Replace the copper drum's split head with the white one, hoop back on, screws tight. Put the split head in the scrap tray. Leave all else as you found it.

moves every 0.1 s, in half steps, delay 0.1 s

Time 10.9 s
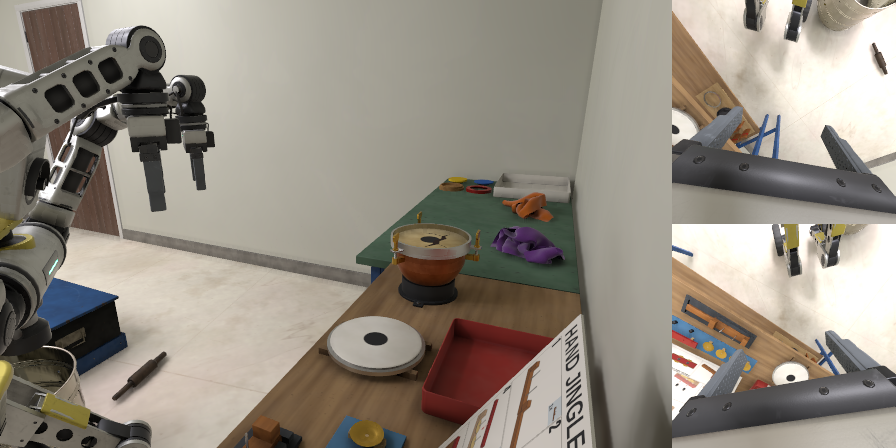C518 R431543413500600500463500593110e395522360 L417556503500600500463500593110e351521522

hold
R500496500 L500496500
R500488500e500488500 L500486500e500488500
R500476500e500474500 L500474500e500472500
R500464500e500462500 L500464500e500462500
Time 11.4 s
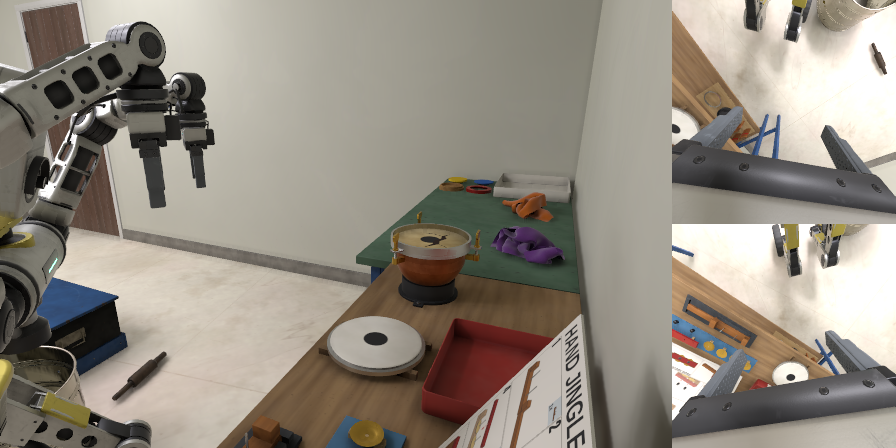C518 R431541413500600500463500593110e395521360 L417554503500600500463500593110e351520522

R500454500e500458503 L500454500e502460499
R500450500e501458504 L500450500e503458497
R500452500e500458503 L500454500e502458499
R500458500e500458500 L500458500e500458500
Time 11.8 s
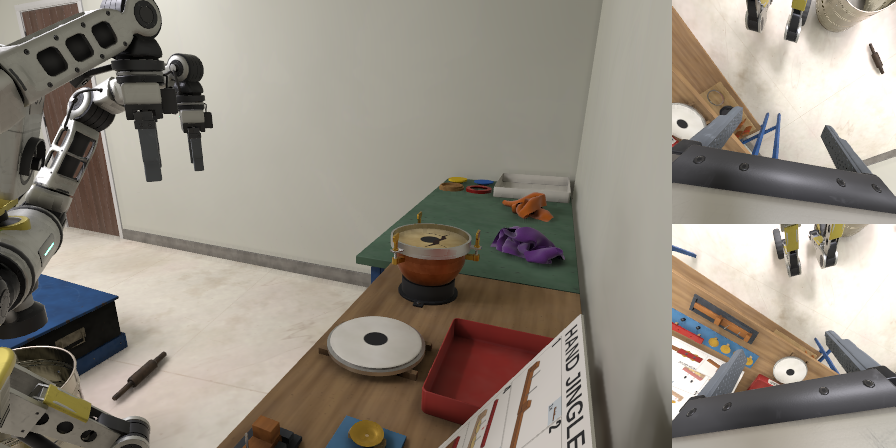C518 R431531413500600500464500593110e395513361 L417544503500600500463500593110e351512522

R500460500e500458500 L500460500e500458500
R500460500e500458500 L500460500e500458500
R500458500e500458500 L500458500e500458500
R500458500e500458500 L500458500e500458500
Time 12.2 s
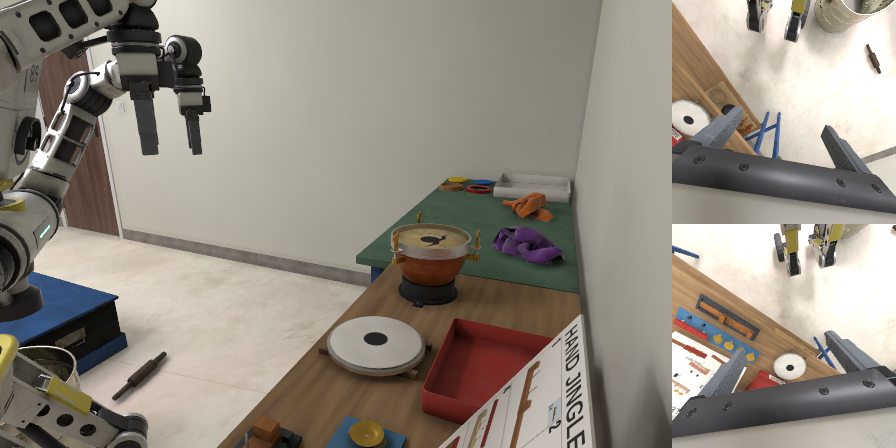C518 R431522413500600500464500593110e395503361 L417535503500600500463500593110e351502521

R500460500e500460500 L500460500e500458500
R500460500e500460500 L500460500e500460500
R500460500e500460500 L500460500e500460500
R500460500e500460500 L500460500e500460500
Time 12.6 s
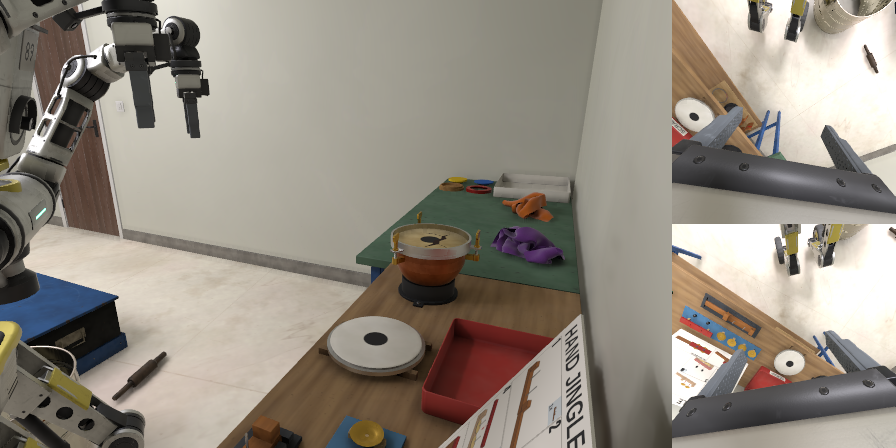C518 R431513413500600500464500593110e395494361 L417526503500600500463500593110e351493521

R500460500e500460500 L500462500e500460500
R500464500e500460497 L500464500e498460501
R500472500e501462494 L500470500e498460504
R500482500e501474494 L500482500e498472504
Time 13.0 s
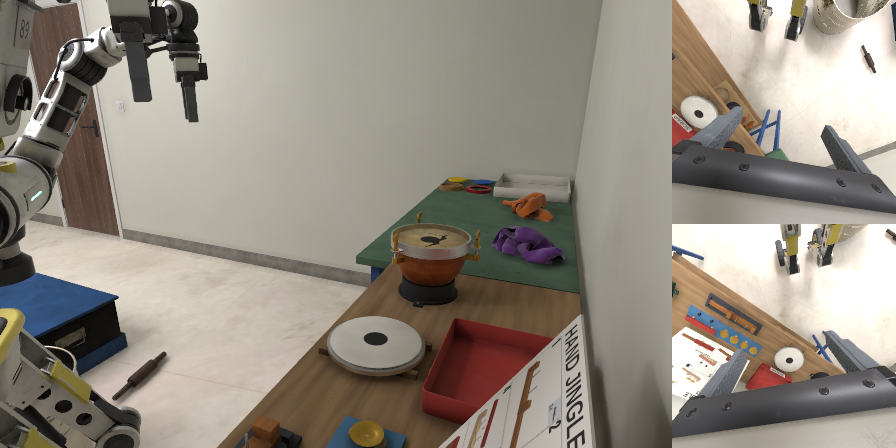C518 R431505413500600500463500593110e395485361 L417518503500600500463500593110e351485522

hold
hold
L500498500
hold
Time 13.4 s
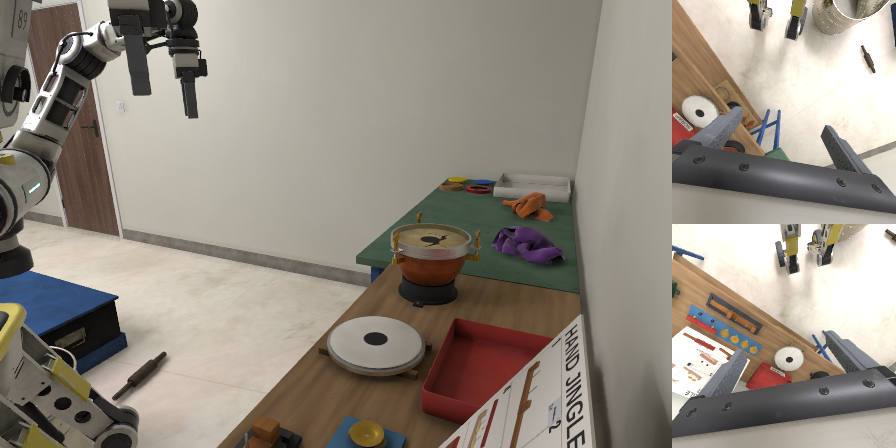C518 R431503413500600500464500593110e395482360 L417516503500600500463500593110e351481522

hold
B501500503
B505500515
B511500533
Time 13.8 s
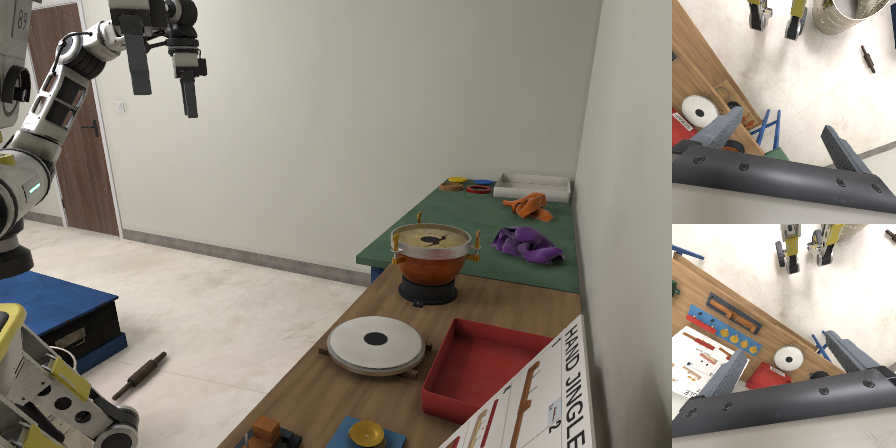C518 R431503414500600500463500593110e395482360 L417516504500600500463500593110e351481522

L501502504 B517501549
R502500506 L501502504 B519501556
R501500504 B519501554
B515501544
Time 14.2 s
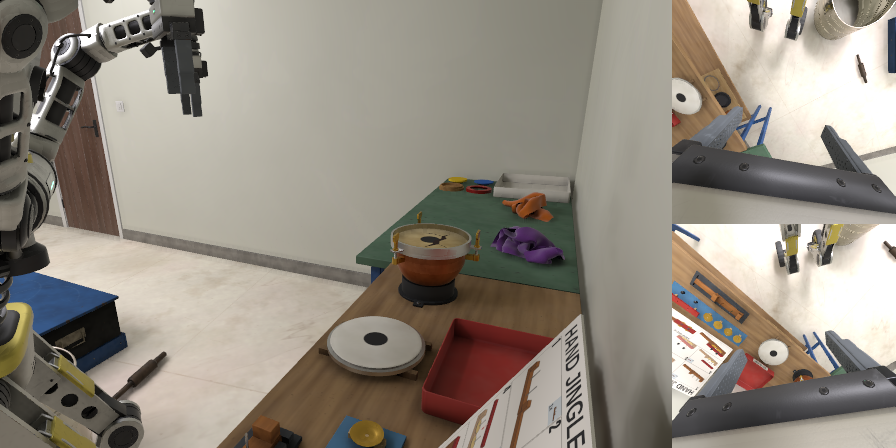C518 R440503432500600500450500586110e410482372 L413516519500600500450500586110e345481527

B509500528
B504500510
R498498494 L499498496 B508500500
B518500498
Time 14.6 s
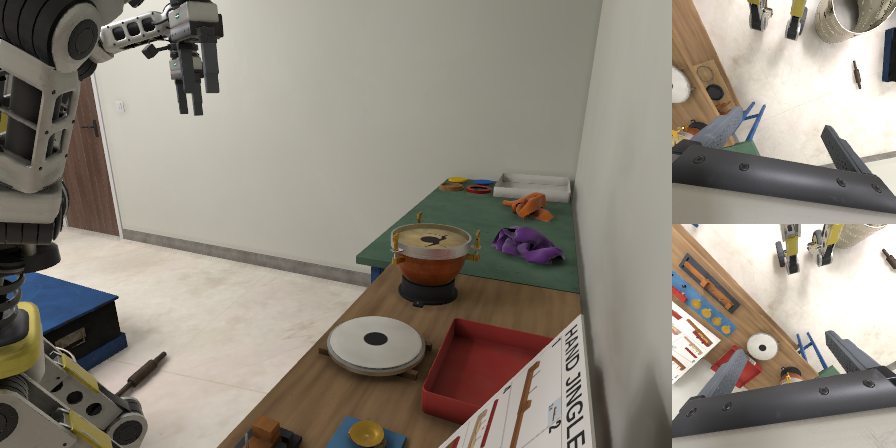C518 R443503441500600500444500583110e420482382 L410516526500600500444500583110e341481529

R504502502 B530500499
B540500500
B549500500
B556500500
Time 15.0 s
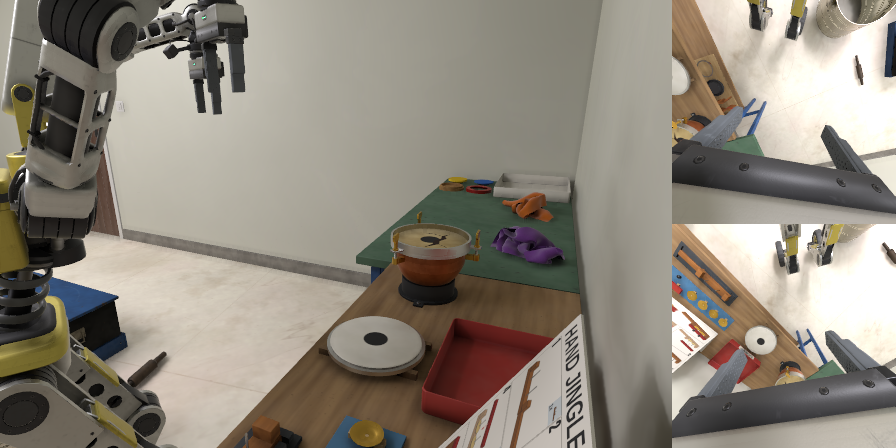C518 R455503448500600500444500583110e429482388 L422516534500600500444500583110e351481536

B561500500
B564500500
B566500500
B566500500
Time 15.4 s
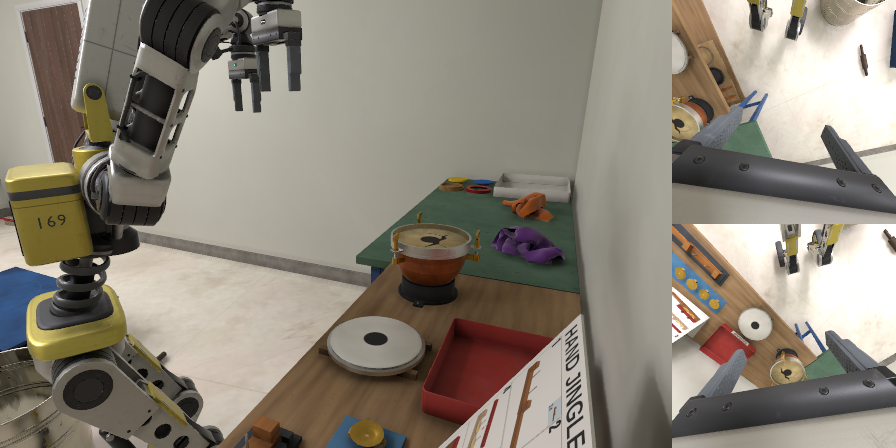C518 R477503463500600500444500583110e451482402 L444516549500600500444500583110e372481550

B564500500
B560500500
B554500500
B547500500
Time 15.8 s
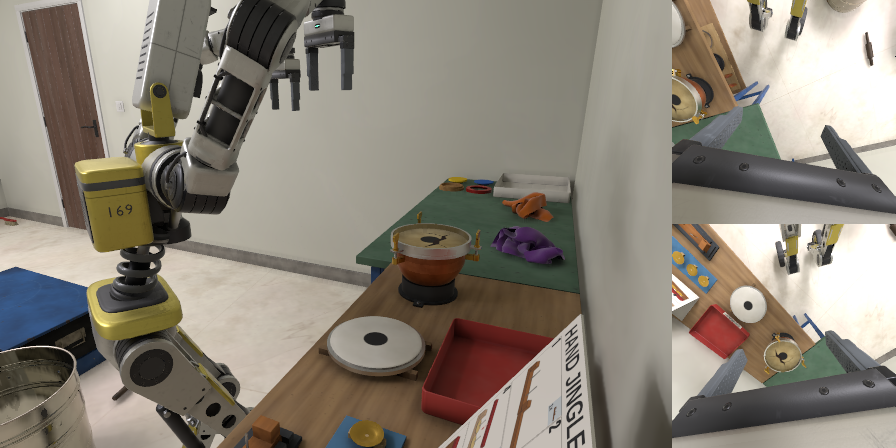C518 R500503479500600500444500583110e474482418 L467516564500600500444500583110e396481566

B538500500
B528500500
B517500500
B507500499
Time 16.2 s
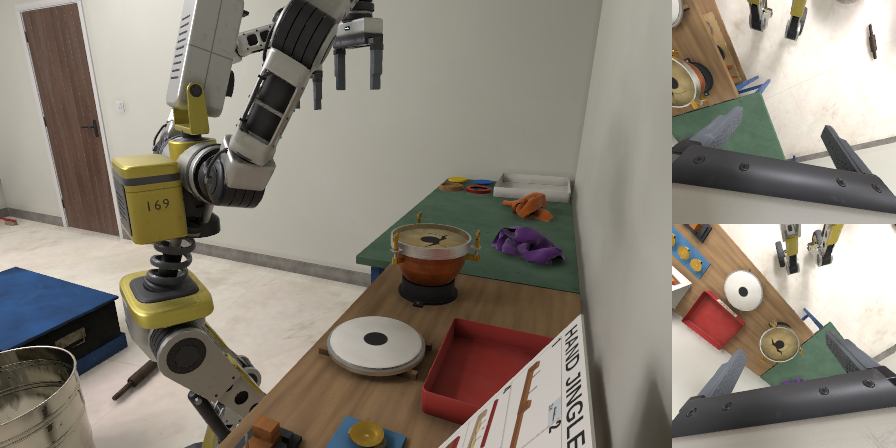C518 R513503488500600500444500583110e489482428 L480516573500600500444500583110e410481576

B502500495
B502500487
B505500478
B508500468
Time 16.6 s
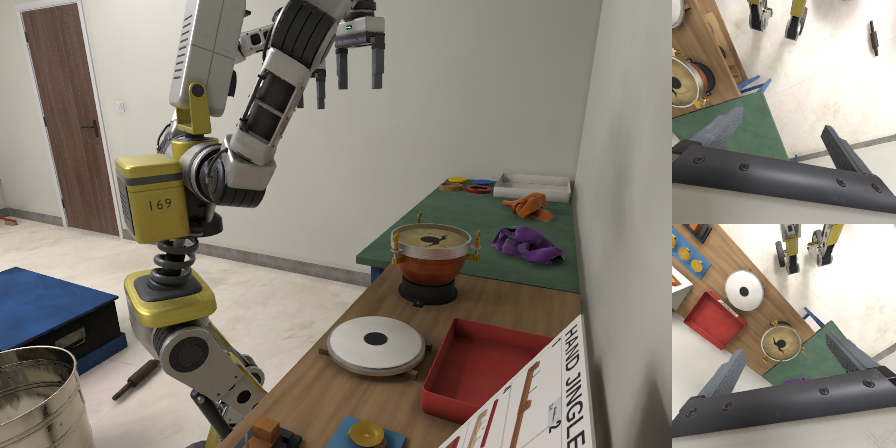C518 R513503486500600500446500584110e489482428 L483516572500600500446500584110e413481577

L503500500 B510500460
B511499452
R500500497 L502500499 B513499444
B515499437
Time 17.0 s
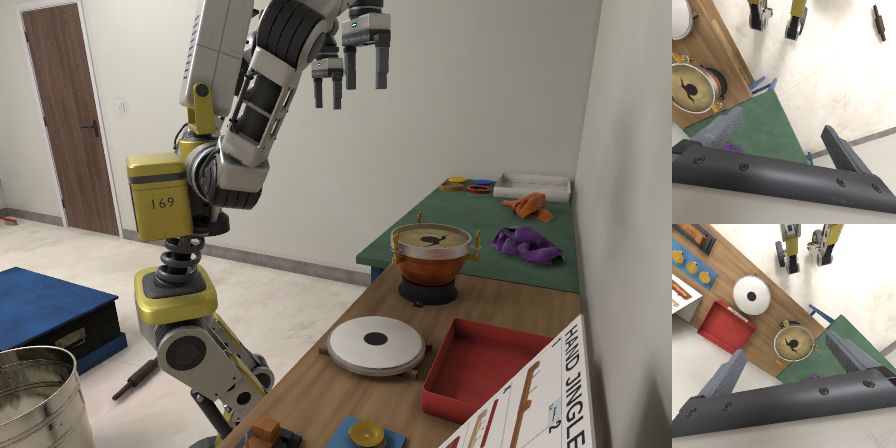C518 R516503475500600500458500591110e485482421 L497516564500600500457500590110e427481578

L502500499 B516499432
L502500499 B516499428
B517499424
B518499421
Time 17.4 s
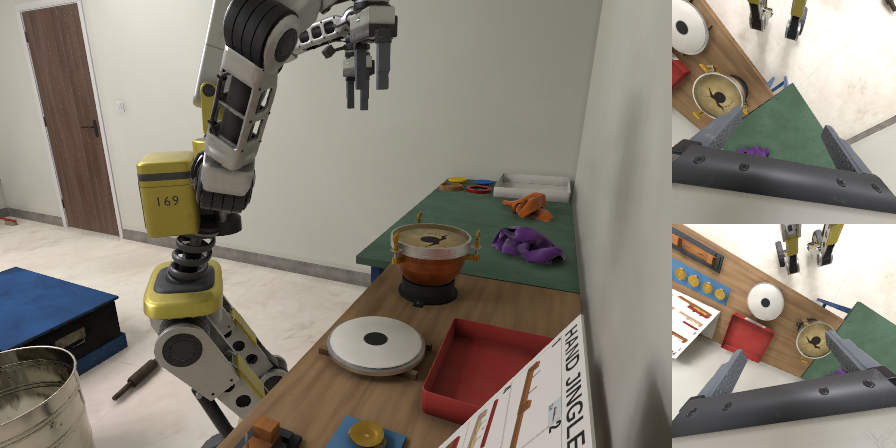C518 R517503456500600500478500597110e476482411 L518516547500600500477500597110e451481576

B518499419
B518499419
R499500498 B518498420
B518498422
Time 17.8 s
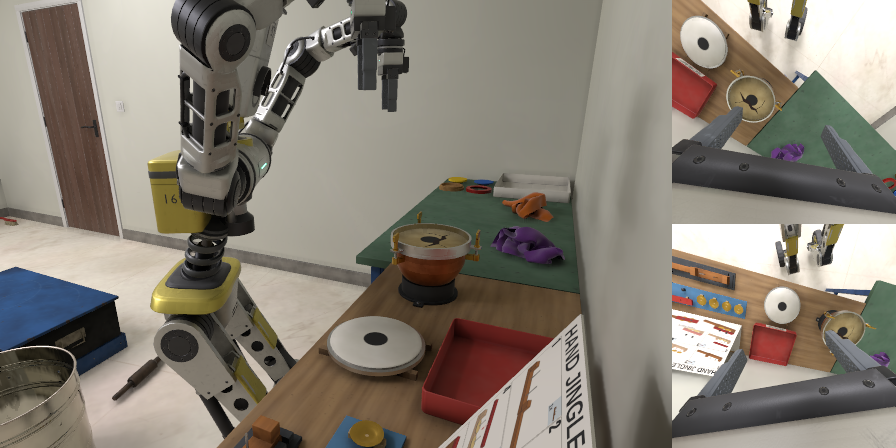C518 R513503435500600500502500600110e462482401 L536516524500600500502500600110e478481568

B517499424
B516499428
L498500501 B515499433
B514499438
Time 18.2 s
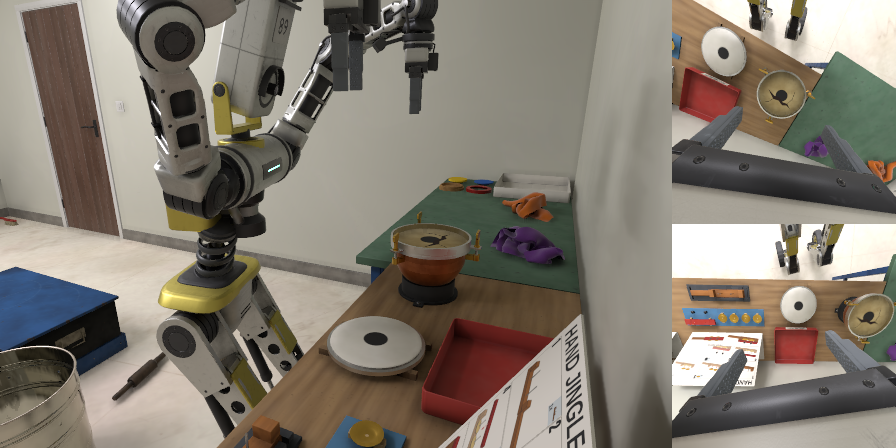C518 R506503419500600500522500598110e447482395 L546516501500600500522500598110e501481554

B513500445
B511500453
L500500503 B509500461
R501500502 B507499469
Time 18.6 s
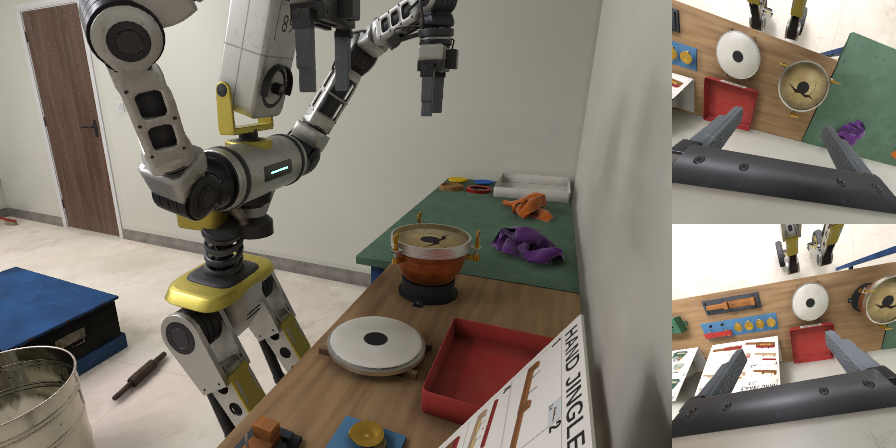C518 R497503406500600500540500592110e435482394 L551516479500600500540500592110e516481541

B505500478
R501500502 B502500488
L501500504
hold
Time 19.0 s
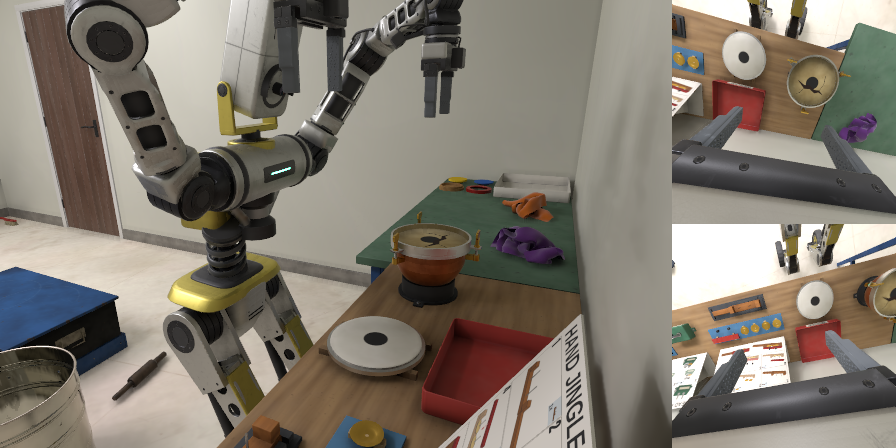C518 R494503402500600500545500589110e431482394 L552516472500600500545500589110e521481535

hold
hold
R504508499500510500496e504506492 L504506502500490500497e508506504
R510520502503526500484e508514481 L507514505500474500488e515510509
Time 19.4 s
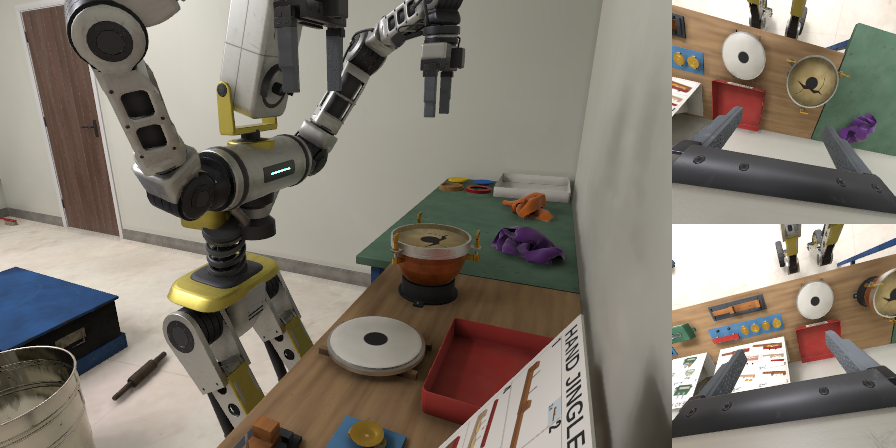C518 R494503403500600500546500589109e431482394 L552516473500600500544500590110e521481535

R520538502507548499500e515524467 L514528507500452500500e516510513
R528554503510568500485e517530460 L519540510500432500487e520514518
R535570502511586501500e516532463 L526550512500414500500e523520522
R539578504513598503484e515534465 L528556516500402500488e526522522
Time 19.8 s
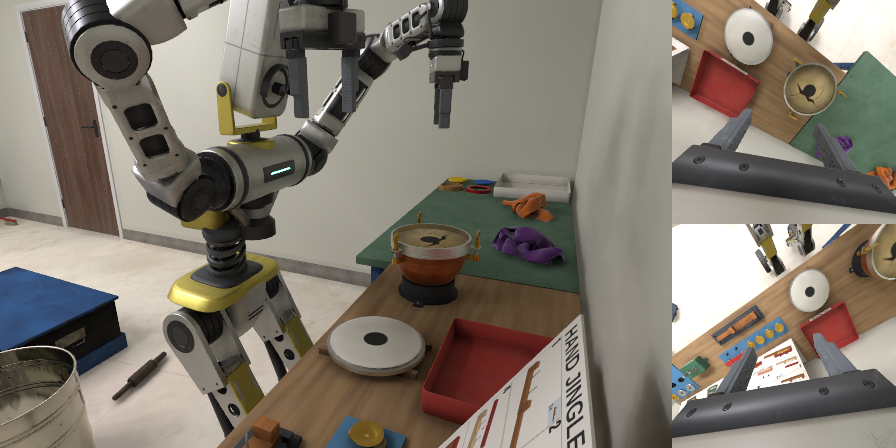C518 R498513403501600505577496563079e433487388 L555523475500600500504500600085e525484538

R542582504514602504500e515534467 L530558517500396500500e526524522
R542582504515604506484e514532470 L528558516500394500487e525524521
R541582505516604507500e516532472 L528558516500396500500e526526520
R541580503518604509487e515530477 L528560516500396500490e526530520
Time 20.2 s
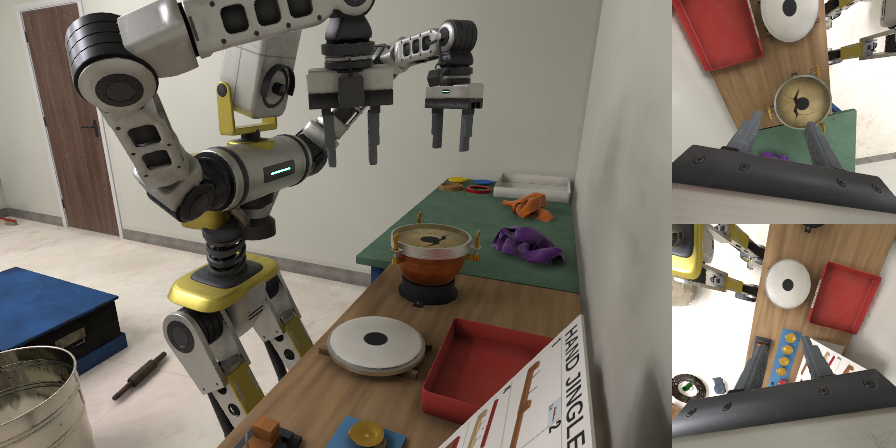C518 R508531404504599514600497491047e437494381 L562536478500600500432499574060e531489542

R541580503517602512500e519530479 L528558516499394498500e526532520
R542582504519602513493e520530481 L528558516499394498495e524530517
R542582504521602516500e521524485 L528558516500396500500e524532517
R539580504521600519500e524528485 L530558517500396500500e524532514
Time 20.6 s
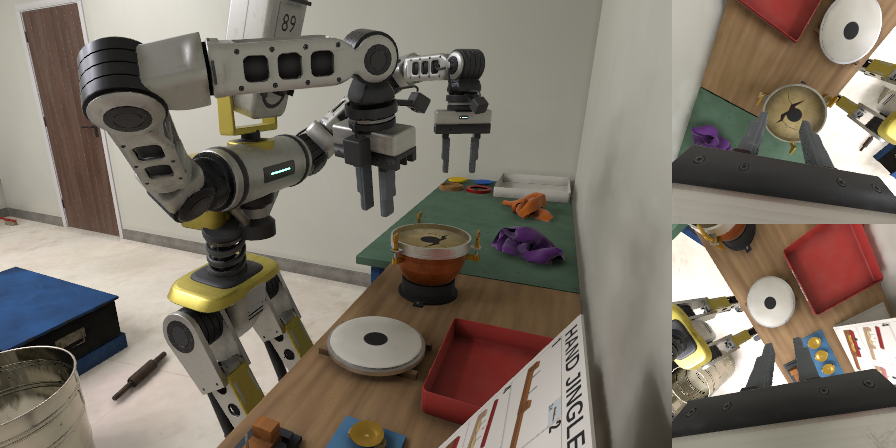C518 R517549405509597522565512425027e441501376 L568549482500600500400500504045e536495547

R541580505522600521500e529538482 L530558517500396500500e524534514
R541580503523598522500e529538484 L528558516500396500500e524538514
R538572502522588521500e527536486 L526552512500406500500e517532512
R533560502517576517500e522526492 L520544512500420500500e511520507
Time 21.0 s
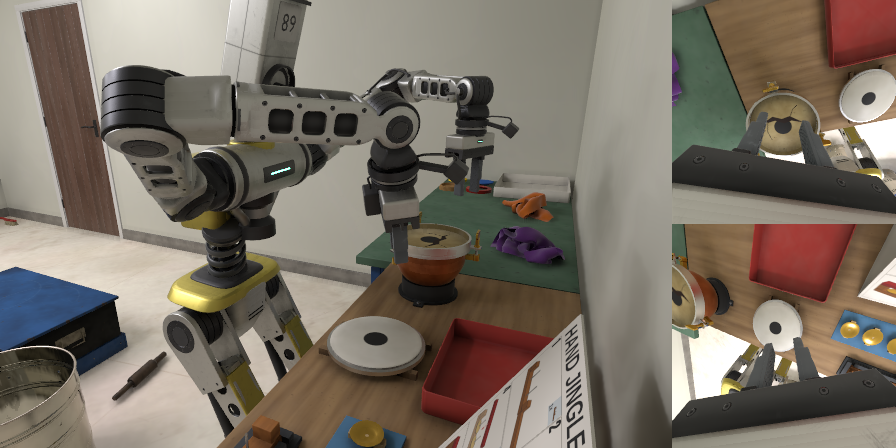C518 R525566406513594531495532405027e448508373 L574561485500600500426500433045e542503549

R523542502513554513500e515514496 L515530509499444498500e508516506
R511524501508532506500e507512496 L509518505499466498500e509518508
R506510501503516503500e502510496 L504508502500484500500e507514505
hold
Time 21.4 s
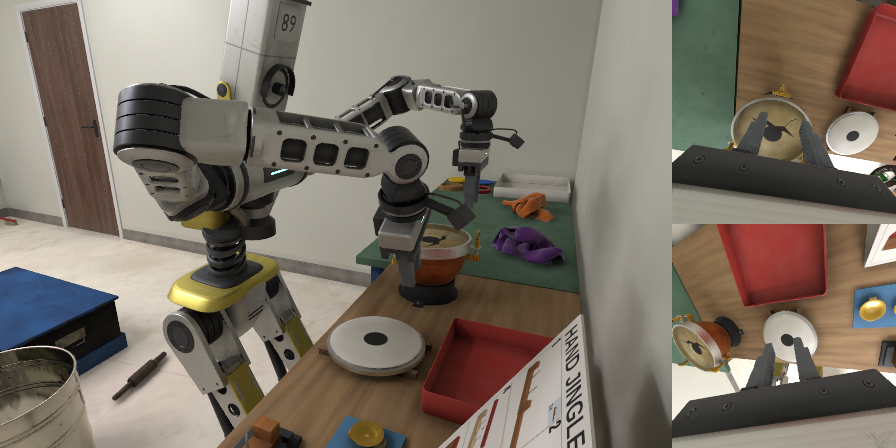C518 R530574406516593534460537416027e451512371 L577568487500600500455500411045e544507551

R500500500
hold
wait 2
L503508500500530500500
L508516501500560500500
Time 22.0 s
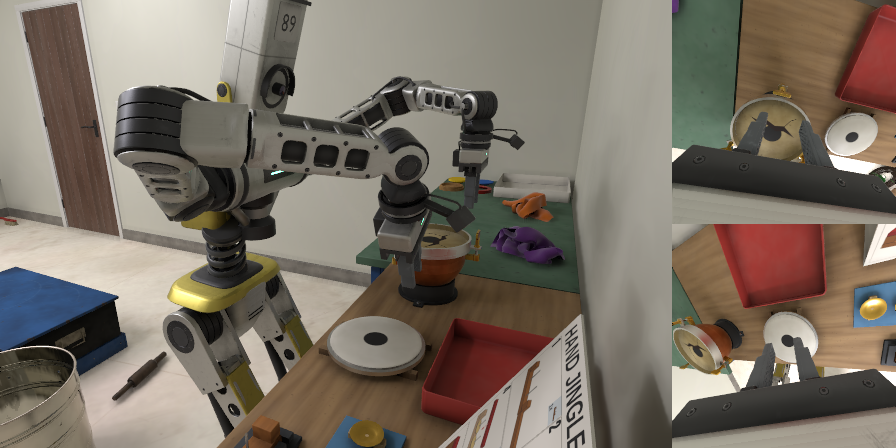C518 R530575406516593533459537417027e451513371 L577568487500600500453500412045e544508551

L511520501500580500500
L512522498500592500500
L512524498500596500500e510520500
L513524500500596500497e509516498
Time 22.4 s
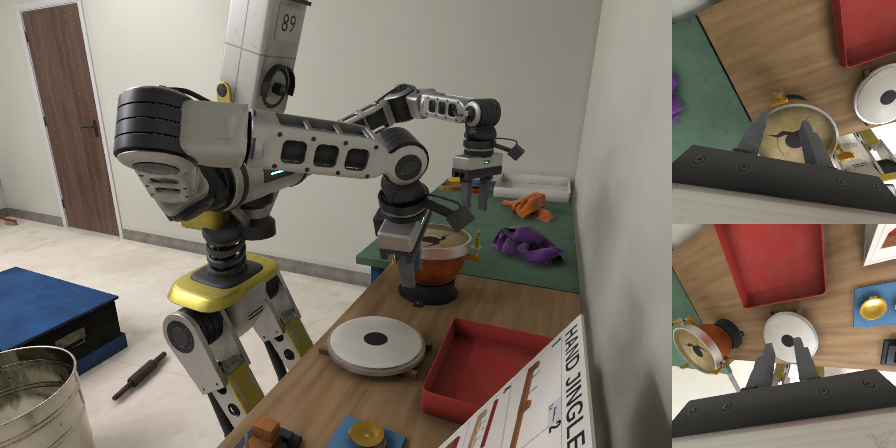C518 R530575406517593533459537417027e451513371 L579572487500600500410500456045e547513551

L511524501500598500500
L510524500500596500500
L510530500500582500500
L509536498499562498500
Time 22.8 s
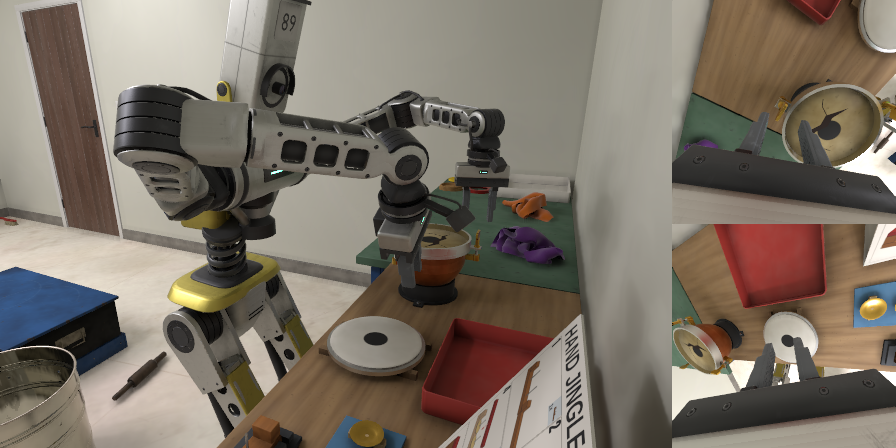C518 R530575406517593533459537417027e451512371 L582578487500600500403500525042e549517551

L504540499499534498500
L500538500500512500500
L500524500
hold
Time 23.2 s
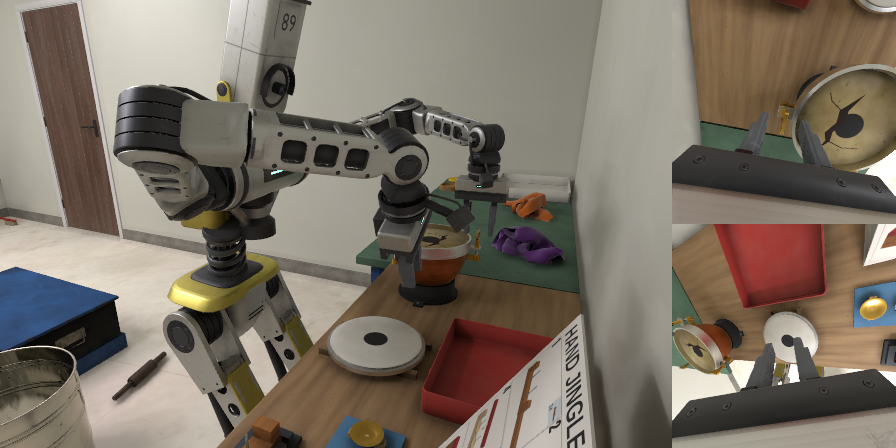C518 R530575406516593533459537417027e451512371 L583586487500600500411500546042e551522551

hold
hold
hold
L500500500500494500460
L500500500500482500460
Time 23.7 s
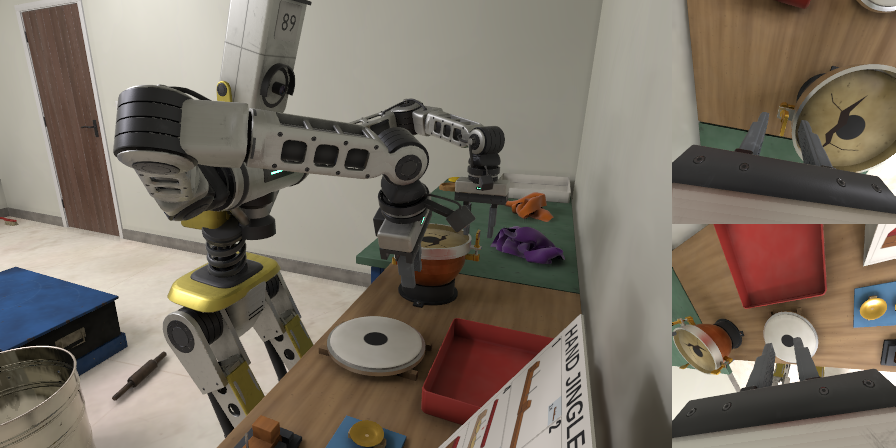C518 R530575406516593533459537417027e451512371 L583586486500600500411500545042e551522551

L500500500500454500460e496488495
L500498500500424500488
L500498500500410500500
L500498500500412500500
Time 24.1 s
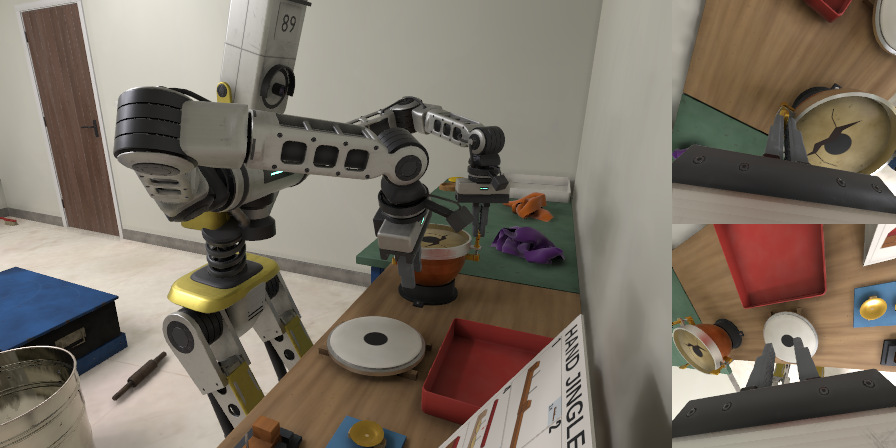C518 R530575406516593533459537417027e451513371 L583586486500600500400500506004e550521550

L502498499500444500500
L502498499500480500532
hold
L500500500
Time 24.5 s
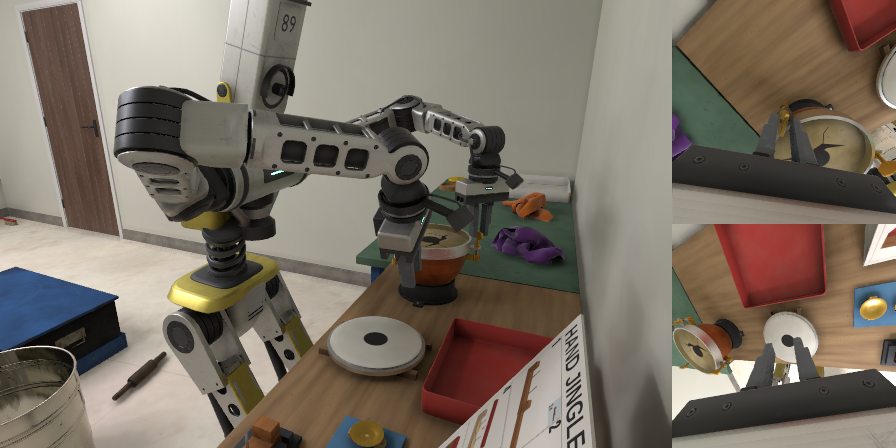C518 R530574406517593533459537417027e451513371 L583586486500600500404500472033e550520550

hold
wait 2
L520500483500512500500
L543500470500522500500
L546500483500526500500
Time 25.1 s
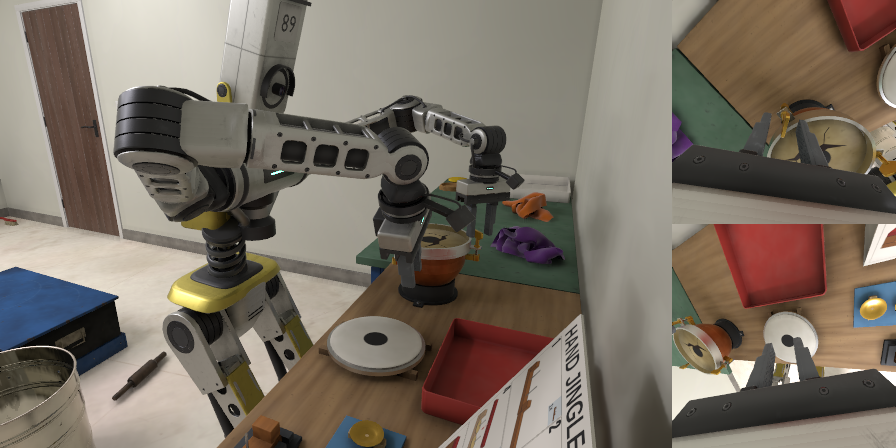C518 R530574406517593533459537417027e451513371 L584586485500600500403500476036e551520548

L537500511500528500500
L522500536499528498500
L504500549499526498500
L481500539502526499500e490494544
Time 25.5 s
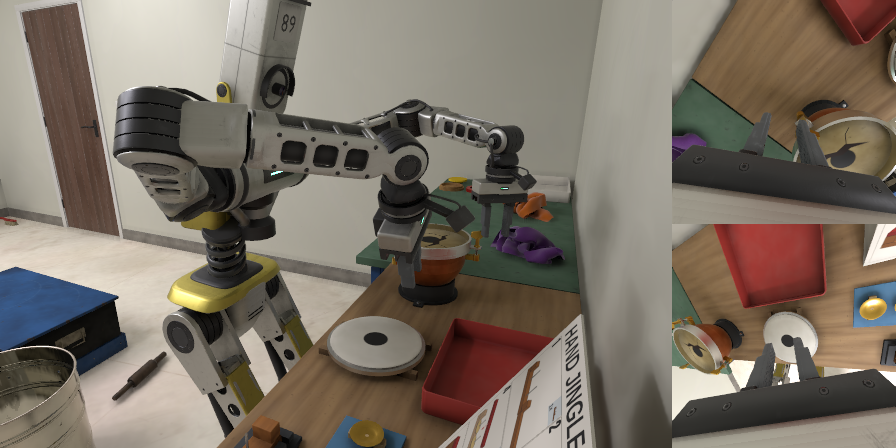C518 R530575406517593533459537417027e451513371 L592586485499600499400499496036e552523545

L463500515502528499500e492488528
L462500482502528499500
L467500457501528502500
L488498445500528503500
